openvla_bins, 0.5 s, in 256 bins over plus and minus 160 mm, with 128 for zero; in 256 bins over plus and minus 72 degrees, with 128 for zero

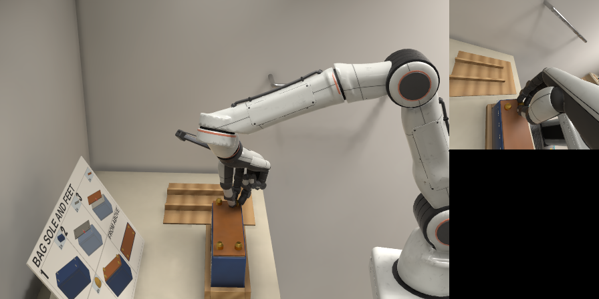R 28 131 1358, -5 89 46, 56 -35 75, 5, tips 21 54 175, 33 80 178, 9 80 177, -14 58 85, -30 58 77. Base. Camera 862, 4 -89 -45

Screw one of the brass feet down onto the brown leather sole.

127 128 129 126 171 150 0 128 129 128 128 128 128 128 128 128 128 130 125 127 129 125 128 128 128
